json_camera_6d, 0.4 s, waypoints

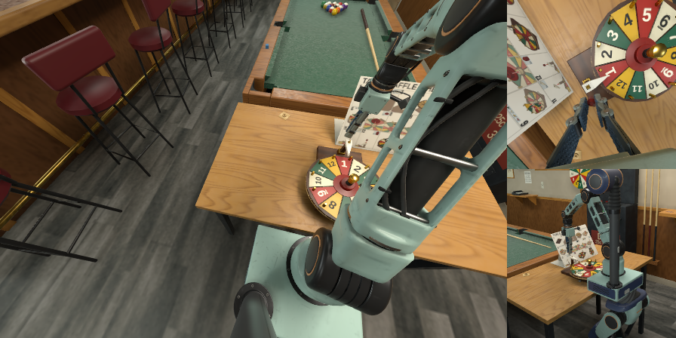R 379 -149 659, 0 52 85, -44 76 -47, 17. Base. Camera 661, 0 -52 -86
{"arm": {"position": [0.379, -0.149, 0.659], "rotation": [0.897, 0.378, -0.228, -0.442, 0.764, -0.469], "gripper": 0.017}, "base": [0.000, 0.000, 0.000]}

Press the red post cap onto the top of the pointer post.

{"arm": {"position": [0.383, -0.147, 0.664], "rotation": [0.897, 0.376, -0.232, -0.442, 0.767, -0.464], "gripper": 0.007}, "base": [0.000, 0.000, 0.000]}
